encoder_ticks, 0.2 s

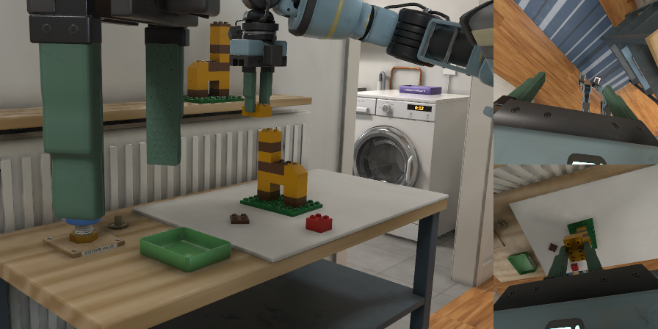R joints 139 68 -94 87 -84 103 -127, 511 -479 998, 0 -1 -100, -55 -83 0, 30. L joints -5 127 49 107 120 -87 42, 463 317 1042, 0 0 -100, 0 -100 0, 110. Torso joints 354. Base. Camera 354 602 1103, 16 -97 -20, -99 -16 3
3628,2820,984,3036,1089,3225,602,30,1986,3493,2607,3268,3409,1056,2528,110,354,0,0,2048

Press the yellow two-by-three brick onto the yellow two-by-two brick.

3623,2858,988,3079,1088,3228,592,1,1986,3493,2607,3267,3409,1056,2528,110,354,0,0,2048
